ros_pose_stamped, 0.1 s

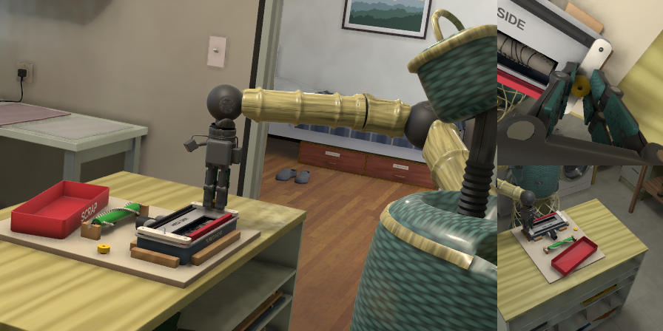R 773 -111 92, 0 0 -100, 63 -78 0, 23. Camera -547 1063 575, 70 -68 -22, -67 -73 11
pose: {position: {x: 0.7734, y: -0.1111, z: 0.0922}, orientation: {x: 0.942, y: 0.335, z: -0.003, w: 0.001}}
gripper: {position: 0.0226}

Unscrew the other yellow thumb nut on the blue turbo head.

pose: {position: {x: 0.7736, y: -0.1112, z: 0.0912}, orientation: {x: 0.943, y: 0.333, z: -0.003, w: 0.000}}
gripper: {position: 0.0488}
